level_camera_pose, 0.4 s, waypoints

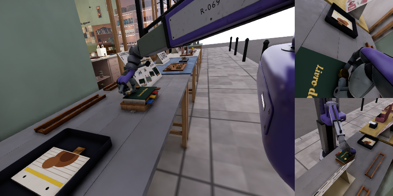R -127 246 645, 0 100 0, -68 0 -73, 8, tips 17 28 104, 18 67 105, 7 36 86, -8 31 78, -18 32 70. Base. Camera 1107, -5 39 92, 99 12 0
R468562411500600500432500427008t500500500i500500500m500500500r500500500l500500500 B500500500

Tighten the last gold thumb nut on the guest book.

R468562411500600500416500446000t501512495i502486493m500498496r500499496l501499496
